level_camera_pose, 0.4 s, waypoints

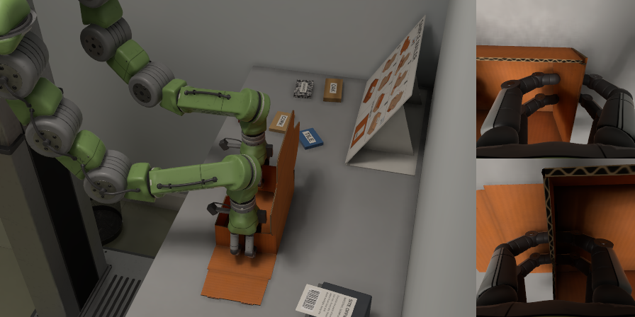R -29 1248 1121, 4 100 -1, 24 0 97, 0, tips 19 -8 128, 18 6 130, -18 6 125, -18 -10 128. L -6 1219 1327, 1 100 -1, 24 1 97, 17, tips 18 32 135, 18 -2 129, -18 -2 130, -18 32 141. Base. Camera 1253, -3 65 76, 100 4 0
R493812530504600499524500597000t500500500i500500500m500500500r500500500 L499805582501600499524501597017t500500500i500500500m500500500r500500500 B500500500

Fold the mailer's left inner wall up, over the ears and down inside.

R491817530500600500525500597000t499518487i500472475m500473483r500530479 L499806583503600499524500597001t500490496i500512493m500512493r500487497
